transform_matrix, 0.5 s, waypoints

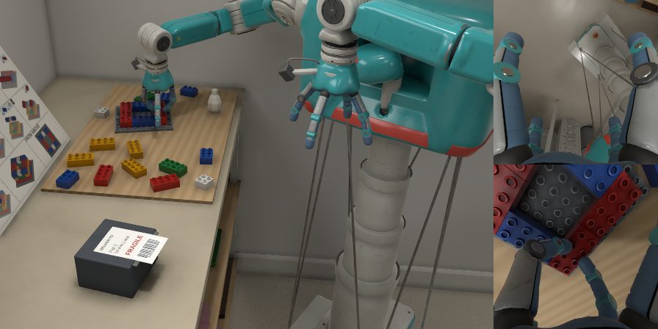R 119 -631 854, -12 -8 -99, -63 78 1, 15, tips 0 -15 123, 95 0 109, 0 14 122, -95 0 109. L 354 -7 1090, 0 0 -100, 0 -100 0, 126, tips 0 73 123, 73 0 123, 0 -73 123, -73 0 123. Base. Camera 1184 359 1541, -72 -47 -51, -56 83 4
right matrix: -0.771 -0.626 -0.116 0.119 -0.620 0.780 -0.083 -0.631 0.143 0.008 -0.990 0.854; gripper: 0.015; thumb: 0.000 -0.015 0.123; index: 0.095 0.000 0.109; middle: 0.000 0.014 0.122; ring: -0.095 0.000 0.109
left matrix: 1.000 0.000 -0.001 0.354 0.000 -1.000 0.000 -0.007 -0.001 0.000 -1.000 1.090; gripper: 0.126; thumb: 0.000 0.073 0.123; index: 0.073 0.000 0.123; middle: 0.000 -0.073 0.123; ring: -0.073 0.000 0.123
base: 0.000 0.000 0.000

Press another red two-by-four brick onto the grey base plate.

right matrix: -0.709 -0.696 -0.110 0.120 -0.688 0.718 -0.107 -0.629 0.154 0.000 -0.988 0.849; gripper: 0.000; thumb: 0.000 -0.007 0.123; index: 0.096 0.000 0.108; middle: 0.000 0.008 0.123; ring: -0.096 0.000 0.108
